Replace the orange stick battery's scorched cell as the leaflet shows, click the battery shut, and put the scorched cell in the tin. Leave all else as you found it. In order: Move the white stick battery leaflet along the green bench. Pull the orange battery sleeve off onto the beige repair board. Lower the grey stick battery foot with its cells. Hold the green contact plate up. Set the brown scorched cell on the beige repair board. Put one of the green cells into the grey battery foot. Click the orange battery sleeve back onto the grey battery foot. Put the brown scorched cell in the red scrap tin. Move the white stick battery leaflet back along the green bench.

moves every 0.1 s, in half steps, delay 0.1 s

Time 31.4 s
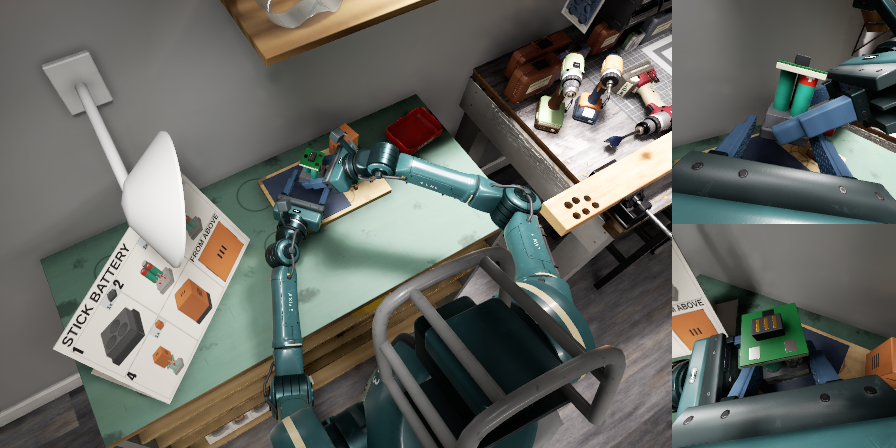C561 R495756422428564525533501594055e606729384 L498755421530500595595500470074e488770294

R500532500502516501500 L471490438496504505500
R499550502502522501500 L476490456489508506500
R501560503500526500500 L483492475481514509500
R501562503500528500500 L484494488477518511500
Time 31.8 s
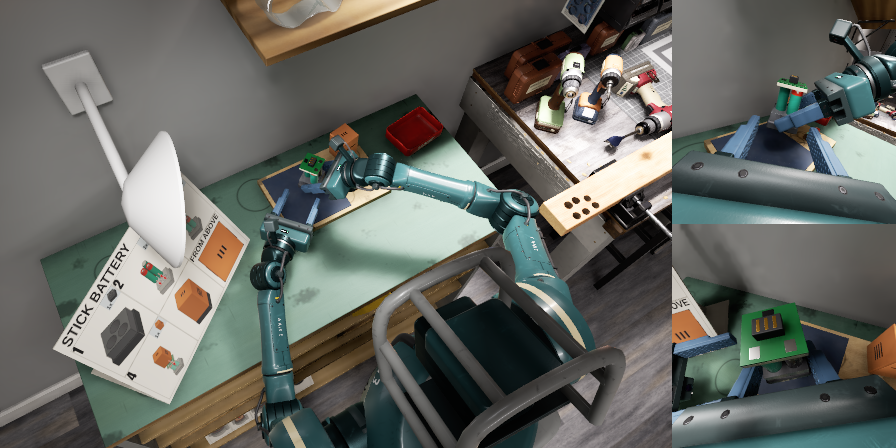C561 R495762422431564533542500591055e606733383 L493754407533505594594501467066e483775284

R500562500500526500500 L484492492474518512500
R502552501500522500500 L484492492474518514500
R500536500502514501500e491518491 L484490492475518515500
R500524500 L482490492474516512500
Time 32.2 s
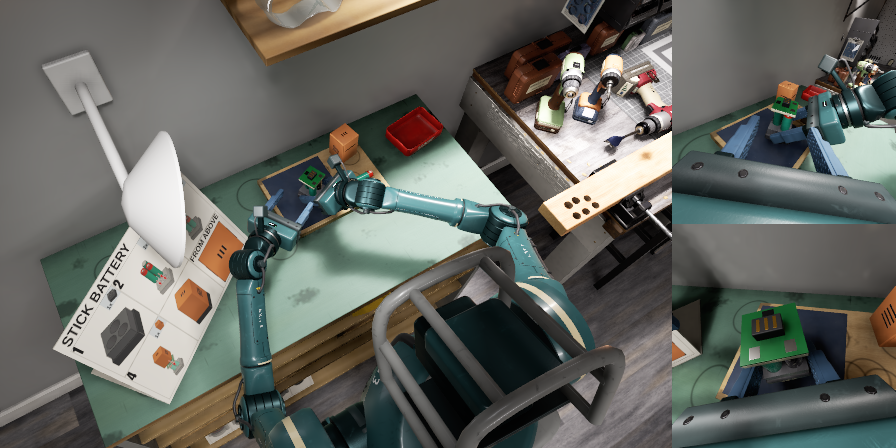C561 R496776422438564545559500581055e602742379 L489752405544526586589503454066e472769289

R500520500500502500500 L480490491474516512500
R502514501 L483490490477516511500
R500506500 L485490491480514510500e475462530
L489494495485510508500e487474523
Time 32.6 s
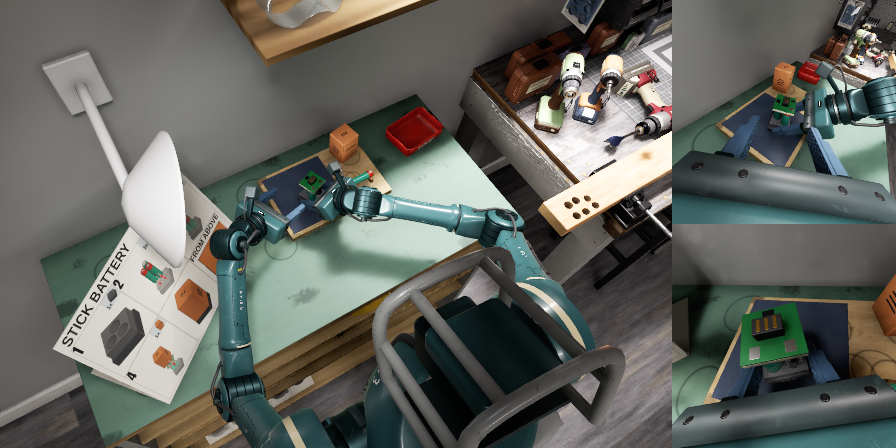C561 R496780422439564547562500579055e602743378 L485750403550546573582502443066e462760296

L495496497
hold
hold
hold
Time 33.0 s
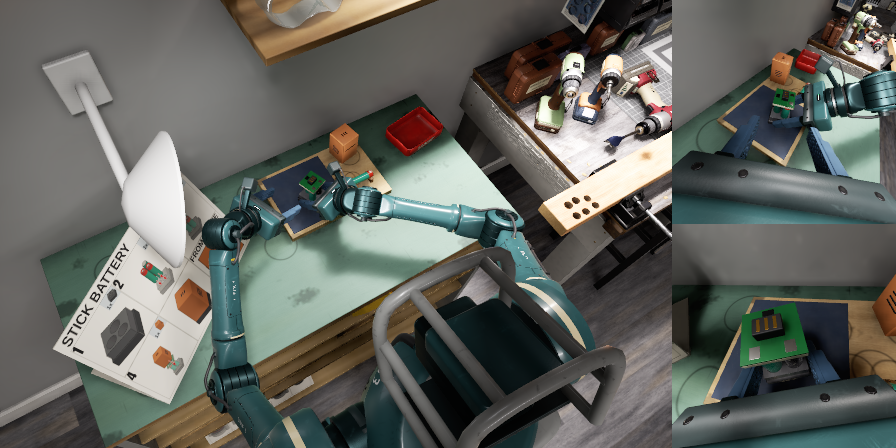C561 R496780422439564547562500579055e602743378 L484749402551553568580501439066e461757298

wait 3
R500502500500500500519
hold
R500500500
hold
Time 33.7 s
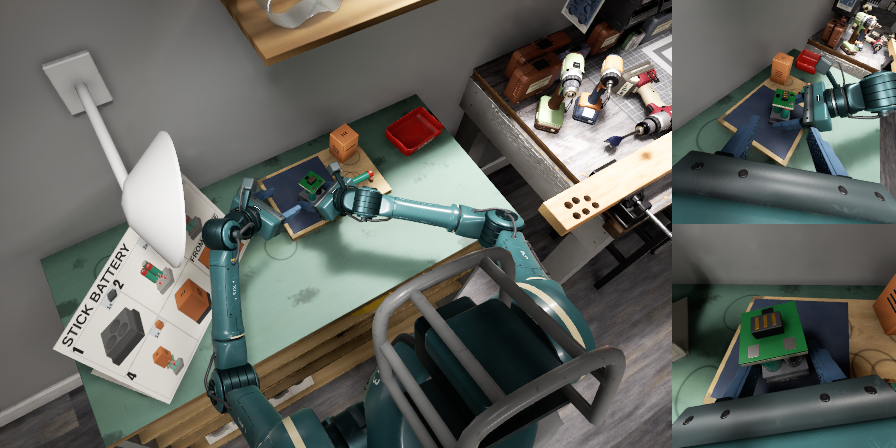C561 R496781422440564547562500579068e602743378 L484749402551553568580501439066e461757298

hold
hold
R510492492499496497500
R531478477495490491500
R548466467492482488500 L508504510497502501497
